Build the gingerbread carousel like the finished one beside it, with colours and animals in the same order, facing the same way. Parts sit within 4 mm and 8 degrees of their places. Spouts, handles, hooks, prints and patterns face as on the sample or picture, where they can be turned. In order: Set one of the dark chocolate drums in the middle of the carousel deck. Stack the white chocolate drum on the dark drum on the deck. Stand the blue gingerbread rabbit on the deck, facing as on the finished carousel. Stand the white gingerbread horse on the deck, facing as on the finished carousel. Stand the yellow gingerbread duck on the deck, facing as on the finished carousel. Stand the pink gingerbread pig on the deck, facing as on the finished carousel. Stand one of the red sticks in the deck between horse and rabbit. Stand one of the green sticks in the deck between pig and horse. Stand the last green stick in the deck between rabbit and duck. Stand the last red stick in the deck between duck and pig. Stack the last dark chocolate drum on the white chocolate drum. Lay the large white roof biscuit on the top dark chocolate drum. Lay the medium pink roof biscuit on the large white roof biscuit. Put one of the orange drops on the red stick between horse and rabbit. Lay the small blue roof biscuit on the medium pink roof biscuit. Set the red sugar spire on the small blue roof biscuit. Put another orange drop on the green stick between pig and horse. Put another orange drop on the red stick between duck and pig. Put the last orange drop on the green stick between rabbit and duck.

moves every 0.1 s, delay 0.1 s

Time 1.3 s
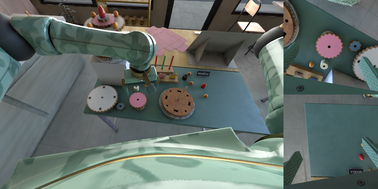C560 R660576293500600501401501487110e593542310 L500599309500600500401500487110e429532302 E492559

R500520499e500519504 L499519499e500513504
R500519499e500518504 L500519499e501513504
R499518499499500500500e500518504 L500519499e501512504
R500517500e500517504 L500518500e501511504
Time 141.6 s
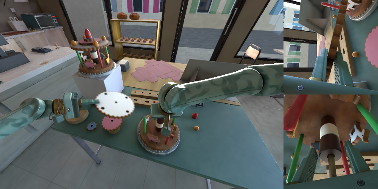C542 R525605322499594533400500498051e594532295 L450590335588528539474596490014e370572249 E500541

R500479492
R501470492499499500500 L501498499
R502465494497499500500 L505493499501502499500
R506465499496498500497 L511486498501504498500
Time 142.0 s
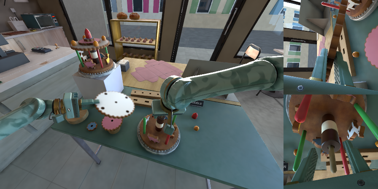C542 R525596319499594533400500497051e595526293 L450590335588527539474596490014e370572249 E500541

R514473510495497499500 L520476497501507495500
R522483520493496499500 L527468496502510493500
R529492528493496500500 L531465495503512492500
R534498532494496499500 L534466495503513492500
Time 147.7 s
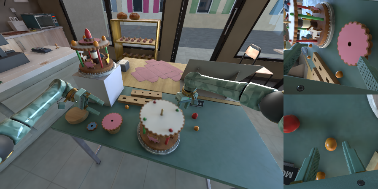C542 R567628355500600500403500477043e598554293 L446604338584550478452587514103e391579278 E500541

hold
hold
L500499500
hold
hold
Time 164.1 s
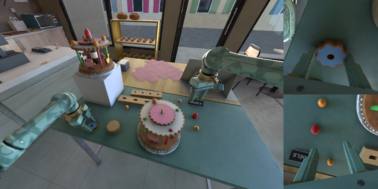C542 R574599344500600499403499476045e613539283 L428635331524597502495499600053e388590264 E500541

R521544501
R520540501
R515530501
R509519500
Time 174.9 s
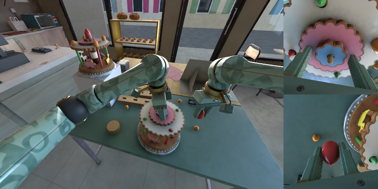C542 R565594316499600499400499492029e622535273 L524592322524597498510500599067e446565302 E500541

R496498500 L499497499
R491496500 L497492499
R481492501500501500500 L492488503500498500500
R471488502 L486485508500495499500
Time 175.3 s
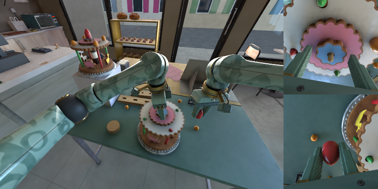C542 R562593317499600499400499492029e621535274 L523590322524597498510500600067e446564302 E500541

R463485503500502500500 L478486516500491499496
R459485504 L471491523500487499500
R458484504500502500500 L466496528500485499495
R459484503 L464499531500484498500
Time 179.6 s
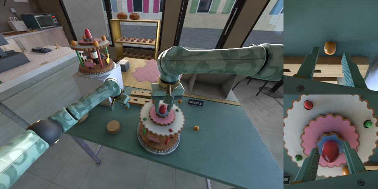C542 R524588321499600499400499498043e591527295 L474627365517594530414499551043e420582292 E500541

R506473499 L503512504
R516475501 L503513505500500499500
R528482502 L503512504
R541491502500501500500 L502508502
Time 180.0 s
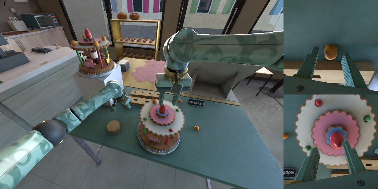C542 R530578322499600500400499498043e594521292 L475633367518594529414500551043e423584292 E500541

R550497503 L501504501500500500477
R553499503
R552502503500501499500
R547509503
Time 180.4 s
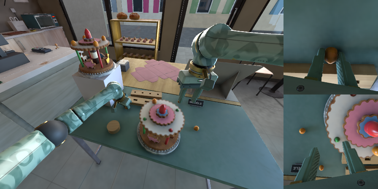C542 R551577323499600500400499499043e609522283 L475635368518594529414500551022e424584292 E500541

R540518502
R531531502500501499500
R523541502
R518547501500501500500
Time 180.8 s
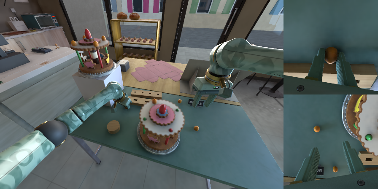C542 R567588323499600500400499501043e619529275 L475634368518594529414500551022e424584292 E500541

R516549501500501500500
R517549500
R517549500
R516547501501501500500
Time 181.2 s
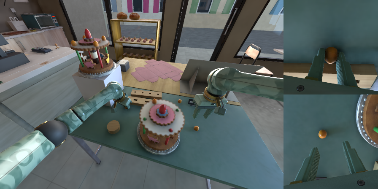C542 R574609324500600499400500502043e623541272 L475634368518594529414500551022e424584292 E500541

R514543501
R511533500
R507521500500501500500
R503509500
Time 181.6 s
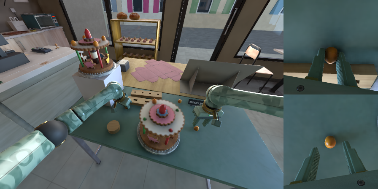C542 R580626324500600500400500503043e624549271 L475634368518594529414500551022e424584292 E500541

R501502500
hold
hold
R499502500 L500494499
R499505500 L500488497
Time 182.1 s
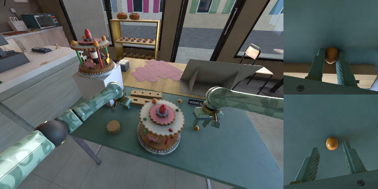C542 R581628324500600499400500503043e623551271 L475634368518594529414500551022e424584292 E500541

R499509501 L500480490
R499513501 L500475481
R499514500 L500473470
R499513499 L499475464
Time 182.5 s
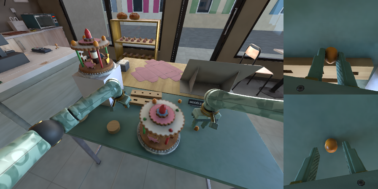C542 R580632325500600499400500503043e622552272 L476627364518594530414500551022e420583292 E500541

R500508500 L499481469
R500505500 L500489478
L500495488
hold
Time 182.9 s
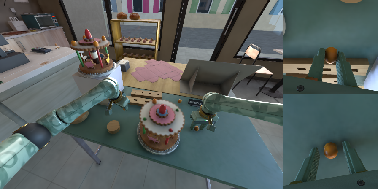C541 R580636325500600499400500503043e622555272 L475618352518594530414500551022e412583289 E500541

hold
R500499499501500500477
hold
R500499499500500500500
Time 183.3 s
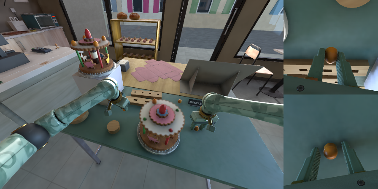C542 R580636325500600500400500503025e622555272 L475618350518594530414500551022e411582289 E500541

R500499500500500500497
hold
hold
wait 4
R500495499
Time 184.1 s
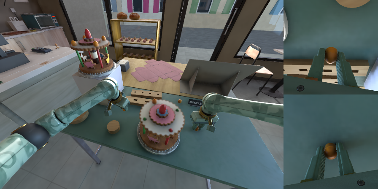C542 R580636325500600500400500503021e622555272 L475618351518594529414500551022e411582289 E500541

R500488499
R497477498
R494468497
R490460495500499500500
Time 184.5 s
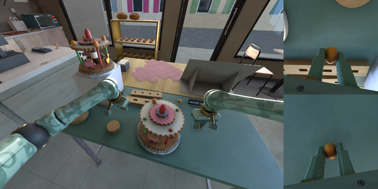C542 R579629324500600500400500503021e623552271 L475618351518594529414500551022e411582289 E500541

R486455493
R484453492
R484452491
R483451491500499500500
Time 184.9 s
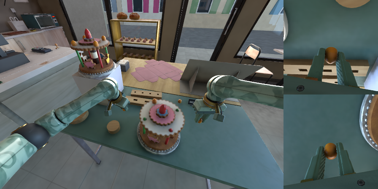C542 R573610321500600501400500502021e624544271 L475618351518594529414500551022e411582289 E500541

R482452491
R479458490499499500500
R475466488499499500500e489475509
R467478483
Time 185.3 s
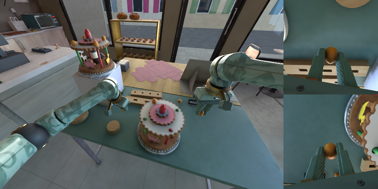C542 R565591318499600501400499501021e622535272 L475618351518594529414500551022e411582289 E500541

R461488480499499500500
R457495478
R455499477500499500500
R456500478
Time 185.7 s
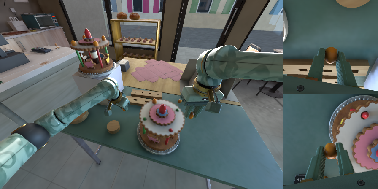C542 R547586309500600500400500500021e614527279 L475618350518594529414500551022e411582289 E500541

R459499479500499501500
R468499484
R479500489
R490500495
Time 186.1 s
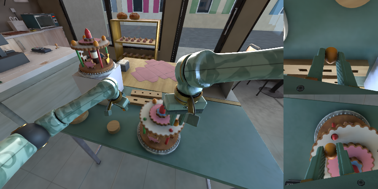C542 R532586302500600500400500499021e603522287 L475618350518594529414500551022e411582289 E500541

hold
hold
hold
hold
R500504499
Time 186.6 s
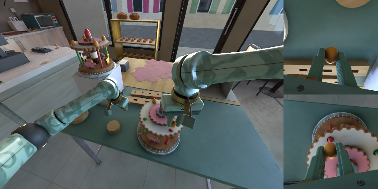C542 R530586301500600500400500499021e601521289 L475618350518594529414500551022e411582289 E500541

R500509499
R500514499
R500517499
R500516499
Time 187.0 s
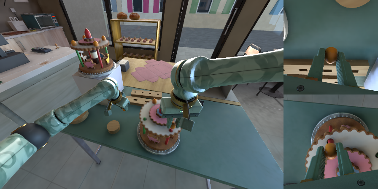C542 R530590301500600500400500499021e601524289 L475618350518594529414500551022e411582289 E500541

R500513499
R500509499
R500505500
hold
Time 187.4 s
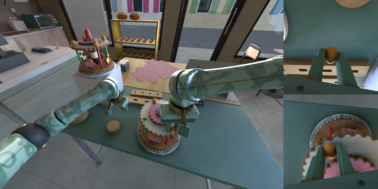C542 R530596301500600500400500499021e600528290 L475618350518594529414500551022e411582289 E500541

hold
hold
R500499499500500500514
hold
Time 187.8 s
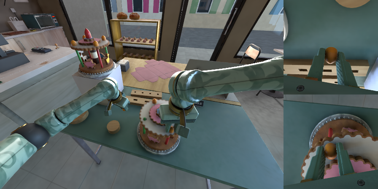C542 R530596301500600500400500499024e600528291 L475618350518594529414500551022e411582289 E500541

hold
R500500500
R500497500 L501496499500501500500
R500491499 L503490497500502500500
R502485503500499500500 L505479493500504500500
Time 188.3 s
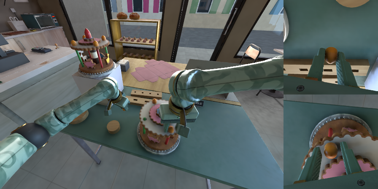C542 R530595301500600500400500499035e600528290 L476617350518594529415500552022e411582289 E500541

R505481509501498500500e507495495 L508468490500507500500
R511483519502497500500 L510461488500509500500
R518490531503496500500 L512458487500509500500
R523496540504495501500 L513458485500509500500
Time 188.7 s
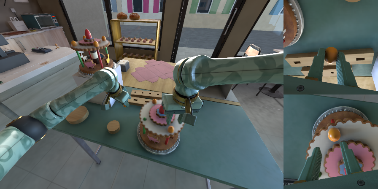C541 R534589308499600502400500495035e603526289 L479603346521594528421500561022e411576292 E500541

R525498544505494501500 L514459485500510500500
R526499546506493500503 L516465481500510500500
R526500546506493500500 L520474476500510500500
R526499546505493501500 L525485471499510500500
